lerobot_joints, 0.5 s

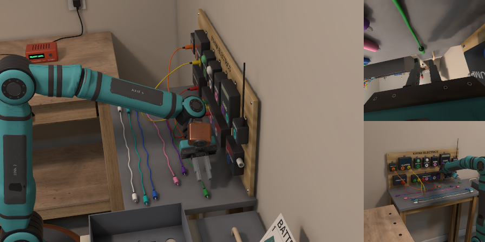R joints -13 4 111 -58 76 110, 692 -38 56, 20 -79 -57, 97 24 0, 22. Camera 698 -1391 1088, -4 85 -52, 100 3 -3
{"j1.pos": -13.4, "j2.pos": 3.5, "j3.pos": 110.7, "j4.pos": -57.6, "j5.pos": 75.9, "j6.pos": 110.1, "grip.pos": 20}

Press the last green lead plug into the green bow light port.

{"j1.pos": -13.1, "j2.pos": 4.2, "j3.pos": 111.8, "j4.pos": -58.0, "j5.pos": 75.0, "j6.pos": 111.6, "grip.pos": 20}
